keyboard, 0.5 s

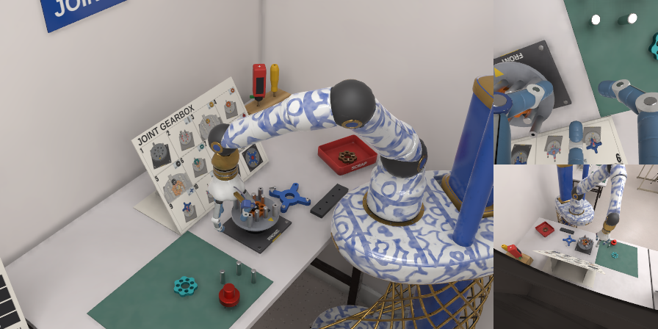R -52 1031 1084, 1 100 2, -100 2 -5, 60, tips 0 -38 147, 33 19 147, -33 19 147. Base. Camera 1148, 0 62 78, 100 0 0

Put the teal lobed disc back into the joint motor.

> a65 f37 s81 e1
